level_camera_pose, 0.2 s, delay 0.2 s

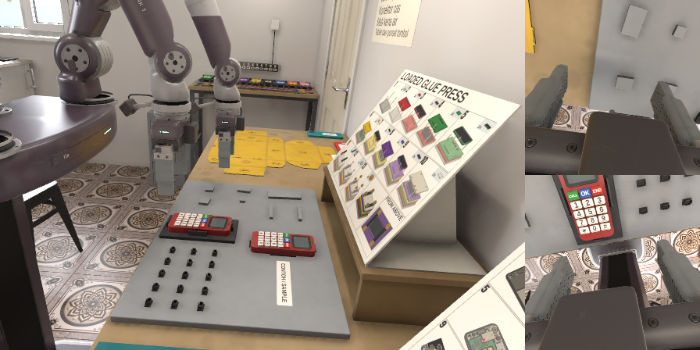R -157 288 639, 0 100 0, -4 0 -100, 94. L -75 331 899, 1 100 0, -3 0 -100, 94. Base. Camera 1274, 3 39 92, 100 -7 0
R461572410500600500496500400094 L481583475501600500497500400094 B500500500

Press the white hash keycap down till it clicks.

done
